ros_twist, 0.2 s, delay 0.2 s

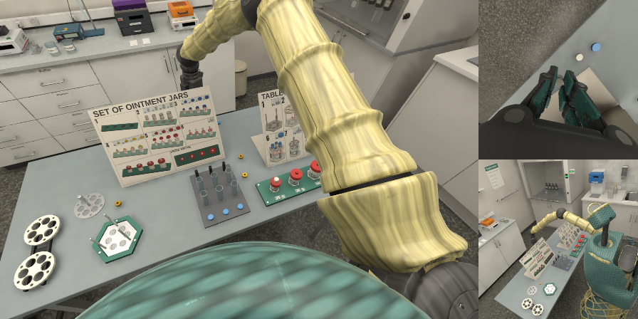R 941 -103 987, -3 7 -100, -86 -52 0, 14. Base. Head -20 51. Camera 122 -26 1602, 59 -21 -78, -34 -94 0

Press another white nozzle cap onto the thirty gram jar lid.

twist: {linear: {x: -0.039, y: -0.109, z: 0.200}, angular: {x: 0.02, y: 0.02, z: 0.31}}
gripper: {position: 0.000}
cmd_vel: {linear: {x: 0.000, y: 0.000}, angular: {z: 0.00}}
head: {pan: 0.00, tilt: 0.00}
